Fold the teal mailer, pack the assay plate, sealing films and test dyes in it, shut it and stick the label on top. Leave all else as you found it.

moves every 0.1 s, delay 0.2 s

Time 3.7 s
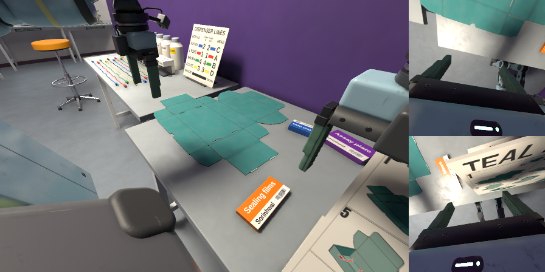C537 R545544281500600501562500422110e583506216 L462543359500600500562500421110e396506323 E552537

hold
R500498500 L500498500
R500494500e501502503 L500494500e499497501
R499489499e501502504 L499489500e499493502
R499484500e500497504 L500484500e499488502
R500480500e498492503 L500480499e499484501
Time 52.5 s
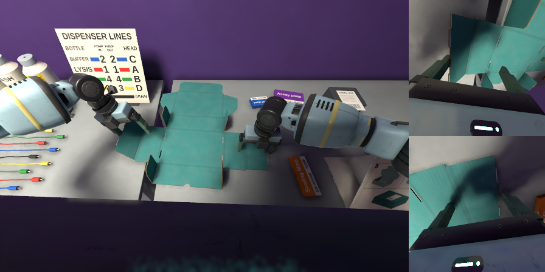C555 R548646335500600500600500491109e606569289 L436628343535594496593465492110e377563282 E502556

L501500501500500499500
hold
L502501500
L510497500500500502500
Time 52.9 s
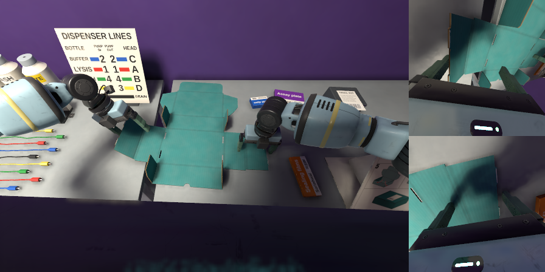C555 R548645334500600500600500491109e606569289 L436627343540591496591460492109e375562281 E502556

L518494499500500503492
L523495499500500504500
L525500498500500504486
L527505498
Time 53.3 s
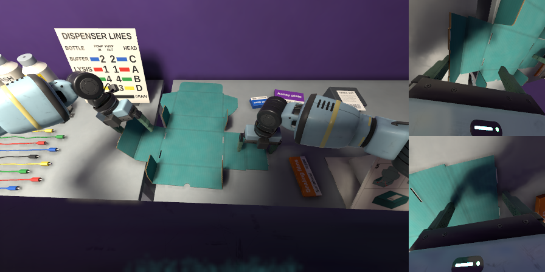C555 R548645335500600500600500491109e606569289 L441625342537593496592463492102e376562282 E502556

L525509499500500500497
L518515499499500499500
L511521500499500497500
L505523500
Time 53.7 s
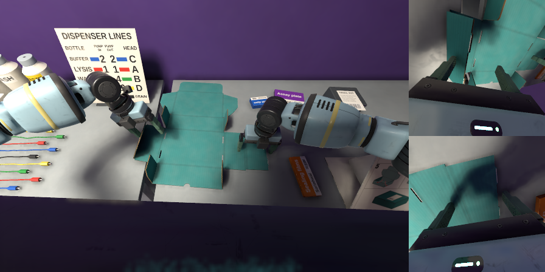C555 R548645335500600500600500491109e606569289 L452627341534594497594466492090e381563287 E502556

L502523500500500498500e503508499
L500523501e503507500
L498522501e504508499
R499506500500501501500 L498515500e502506499
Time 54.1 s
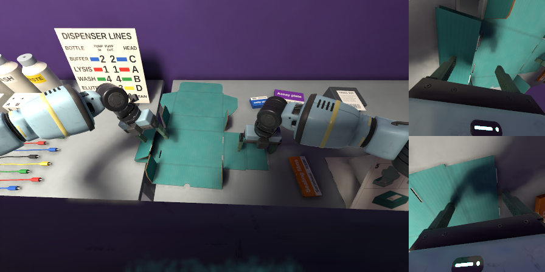C555 R548645335500600500600500491109e605569289 L454638341537593496593463492089e384568287 E502556

R497504500500501505500
R495503500500500504500
R492504500e496500502
R489504500e494500504
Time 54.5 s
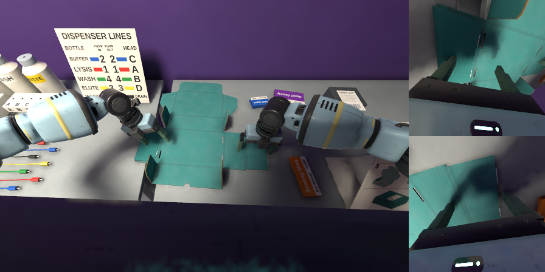C555 R548645335496600501599504490110e607569287 L454640341537593496592463492088e385569287 E502556

R486504500
R490506500499500501500
R492506500499500500500
R494505500499499498500
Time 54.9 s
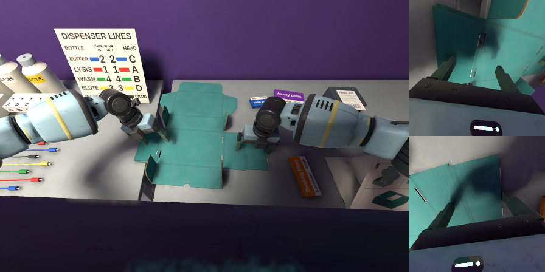C555 R546646335498600501599502490109e605568289 L454640341537593496593463492088e385569287 E502556

R496502499499499496500
R496500499499500495500
R496498499499500494500
R495496499499499495500
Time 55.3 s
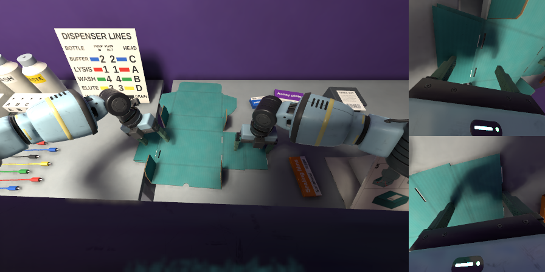C556 R545645335501600500600499490109e603568290 L453640341536593496593464492089e385569287 E502556

R495493500499499496500
R494489501500500499500
R492486501500500503500
R490483501500500506500
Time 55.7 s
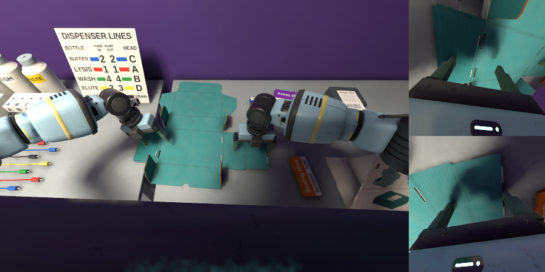C556 R545643335508600499599492491110e600567292 L453640341536593496593464492089e385569287 E502556

R488481501501500509500
R489483500501500513500
R491485500501500517500
R493487500502500520500e523499484
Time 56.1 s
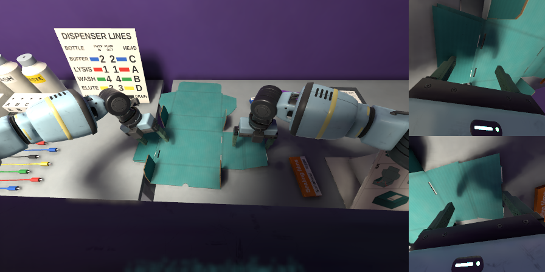C556 R542635335499600500600501490110e603565292 L453640341536593497593464492089e385569287 E502556

R493488500502500520500
R493488500501500519500
R494490500501500518500
R494494500501500513500
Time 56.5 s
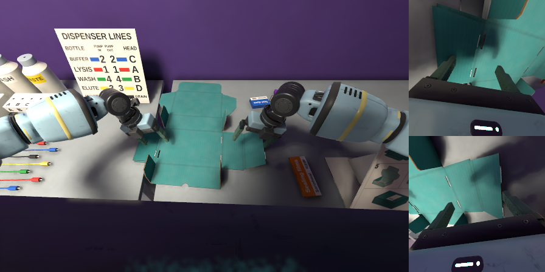C556 R541630335474596503596527491110e612565286 L453641341536593497593464492089e385569287 E502556

hold
R494500500
hold
hold
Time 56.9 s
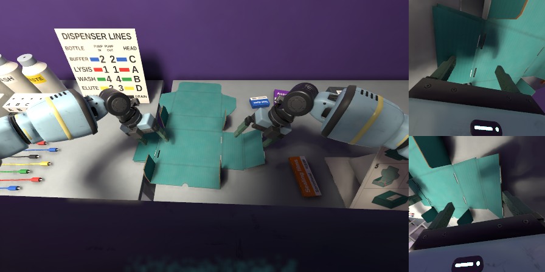C556 R541627335462592504592538491110e616566281 L453641341536593497593464492089e385569287 E502556

R501507500500499495500
R506514499499498488500
R510519499499499485500
R511523499499499484500
